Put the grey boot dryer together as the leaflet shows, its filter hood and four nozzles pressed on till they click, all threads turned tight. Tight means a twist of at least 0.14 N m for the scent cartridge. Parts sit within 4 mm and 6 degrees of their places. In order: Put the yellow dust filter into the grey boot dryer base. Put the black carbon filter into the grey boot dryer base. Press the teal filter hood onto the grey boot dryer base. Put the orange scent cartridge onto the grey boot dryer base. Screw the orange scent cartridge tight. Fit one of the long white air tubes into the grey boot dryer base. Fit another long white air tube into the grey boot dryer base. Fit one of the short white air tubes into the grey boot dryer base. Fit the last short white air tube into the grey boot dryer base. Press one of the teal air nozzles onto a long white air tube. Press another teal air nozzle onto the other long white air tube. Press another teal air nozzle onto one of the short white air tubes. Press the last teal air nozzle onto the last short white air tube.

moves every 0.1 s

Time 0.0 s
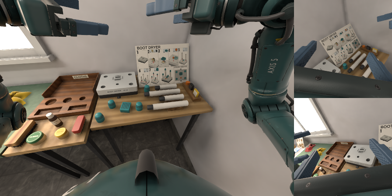C542 R506500334427513566568518571110e588555300 L461499329556517581572538442110e391553291 E500542

hold
R500498500 L500498500
R500494500e500494500 L500494500e500494500
R500489500e500489500 L500489500e500489499
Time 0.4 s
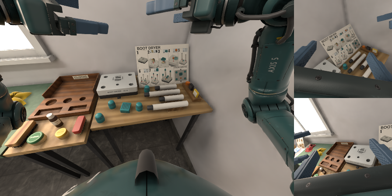C542 R506499334427513566568518571110e588555300 L461498329556517581572538442110e391553291 E500542

R500484500e500484499 L500484500e500484499
R500479500e500479500 L500479500e500479500
R500475500e500475501 L500475500e500475501
R500474500e499474502 L500474500e501474502
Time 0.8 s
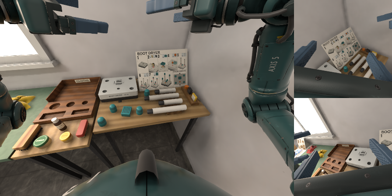C542 R506498334427513566568518571110e588555300 L461498329556517581572538442110e391554291 E500542

R500477500e499477501 L500477500e501477501
R500478500e500478500 L500478500e500478500
R500479500e500479500 L500479500e500479500
R500479500e500479500 L500479500e500479500
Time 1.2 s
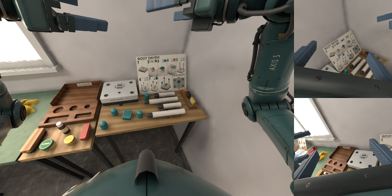C542 R506498334427513566568518571110e588555301 L461497329556517581572538442110e392553292 E500542

R500479500e500479500 L500479500e500479500
R500479500e500479500 L500479500e500479500
R500480500e500480500 L500480500e500480500
R500480500e500480500 L500480500e500480500
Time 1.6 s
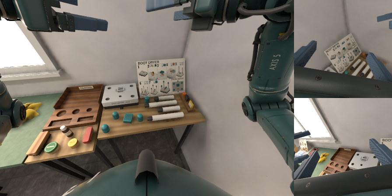C542 R506498334427513566568518571110e588554301 L461497329556517581572538442110e392553292 E500542

R500481500e500481500 L500481500e500481500
R500482500e500482500 L500482500e500482500
R500483500e500483499 L500483500e500483499
R500480500e500480499 L500481500e500480499
